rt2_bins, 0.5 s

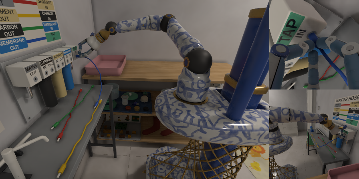R 684 -249 1019, 80 6 -59, -59 -7 -81, 8, tips 0 -8 144, 13 6 145, -13 6 145. Base. Camera 297 602 1226, 5 -89 -46, -100 -6 1

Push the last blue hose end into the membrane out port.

0 77 178 124 117 145 196 207 128 117 130 132 131 129 124 132 129 128 128 128
